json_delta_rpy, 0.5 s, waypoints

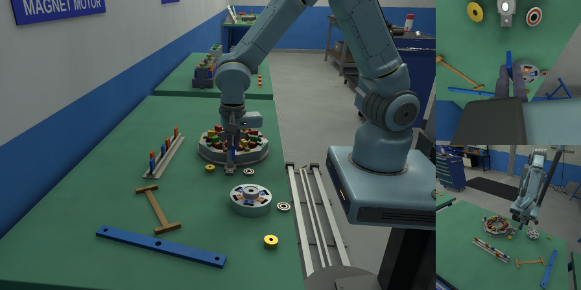R 494 119 119, 0 -1 -100, -96 -26 0, 6. Base. Camera 450 920 498, 9 -90 -43, -99 -10 1

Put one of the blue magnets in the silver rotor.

{"arm": {"position": {"x": -82.9, "y": 79.7, "z": -11.7}, "rotation": {"roll": 0.2, "pitch": -0.1, "yaw": 7.0}, "grip": 0.00}}
